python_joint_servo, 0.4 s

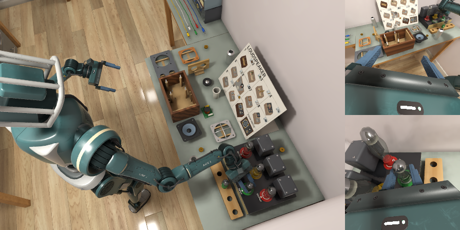R joints 15 36 14 61 -25 -81 -91, 342 -723 109, -25 -78 -57, -95 32 -3, 36. L joints 7 34 -18 139 -126 65 -23, 385 70 304, 48 -74 -48, -88 -43 -21, 110. Torso joints 479. Base. Camera 7 -662 1351, 32 32 -89, 58 -81 -9
right.servo_j([0.254, 0.631, 0.236, 1.064, -0.444, -1.407, -1.590])
right.gripper.move(0.036)
left.servo_j([0.129, 0.590, -0.310, 2.424, -2.192, 1.140, -0.403])
left.gripper.move(0.110)
torso.move(0.479)
base.move(0.000, 0.000, 0.000)

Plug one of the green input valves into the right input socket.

right.servo_j([0.254, 0.631, 0.239, 1.069, -0.436, -1.412, -1.598])
right.gripper.move(0.051)
left.servo_j([0.128, 0.589, -0.312, 2.423, -2.193, 1.139, -0.404])
